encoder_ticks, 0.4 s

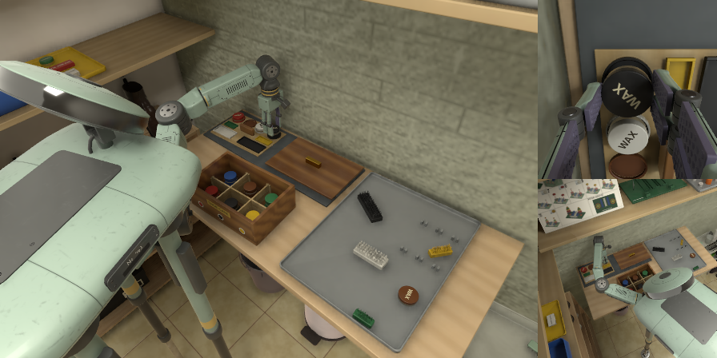R joints -35 102 82 76 81 100 65, 817 -41 53, 0 0 -100, -95 30 0, 46. Torso joints 592. Base. Camera -213 -560 864, 64 35 -69, 41 -91 -8
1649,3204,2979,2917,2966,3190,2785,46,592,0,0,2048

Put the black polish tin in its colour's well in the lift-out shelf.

1648,3199,2983,2922,2969,3184,2782,37,592,0,0,2048
